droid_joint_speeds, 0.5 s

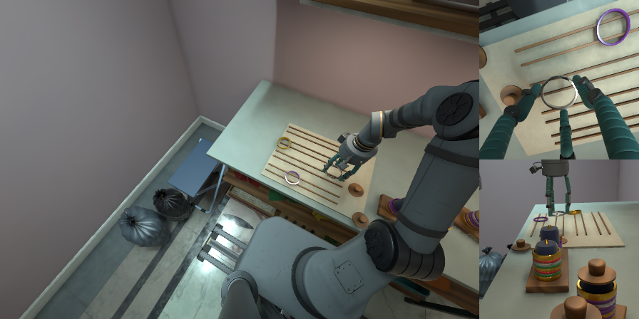R joints 35 -54 31 121 -8 32 -16, 490 10 90, -1 0 -100, -43 90 1, 67. Torso joints 771. Base. Camera -2 201 787, 43 24 -87, 49 -87 0

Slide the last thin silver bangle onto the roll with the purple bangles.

[0.34, 0.25, -0.14, -0.02, -0.06, 0.20, -0.63, 0.50, 0.000, 0.000, 0.000, 0.000]
